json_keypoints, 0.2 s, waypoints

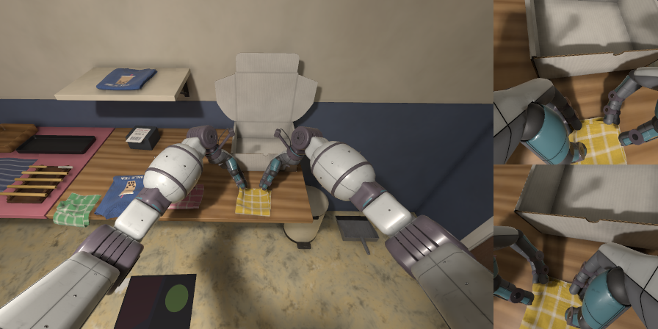R 763 -73 831, -56 53 -64, 76 2 -65, 22, tips 21 37 153, 30 79 154, 6 80 154. L 768 18 832, -56 -52 -64, -76 3 65, 22, tips 21 -37 153, 30 -79 154, 6 -79 154. Base. Head 0 43. Camera 165 0 1503, 73 0 -68, 0 -100 0
{"right": {"points": [830.6, -136.4, 907.6, 747.1, -73.5, 845.2, 779.3, -72.7, 817.4], "thumb": [21.2, 36.6, 152.9], "index": [30.0, 79.2, 154.4], "middle": [5.8, 79.8, 154.1]}, "left": {"points": [835.9, 80.9, 908.7, 752.2, 18.7, 845.6, 784.4, 17.6, 818.2], "thumb": [21.2, -36.7, 153.1], "index": [29.5, -79.2, 154.3], "middle": [6.0, -79.4, 154.4]}, "base": [0.0, 0.0, 0.000], "head": [-0.001, 0.752]}

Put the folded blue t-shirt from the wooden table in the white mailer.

{"right": {"points": [836.1, -140.8, 911.7, 752.6, -77.8, 849.1, 784.7, -77.0, 821.5], "thumb": [21.1, 36.4, 152.9], "index": [29.9, 79.4, 154.2], "middle": [5.8, 80.0, 154.1]}, "left": {"points": [842.0, 84.9, 912.8, 758.3, 22.7, 849.7, 790.6, 21.6, 822.2], "thumb": [21.2, -36.8, 153.1], "index": [29.9, -79.9, 154.0], "middle": [6.0, -80.1, 154.6]}, "head": [-0.003, 0.752]}
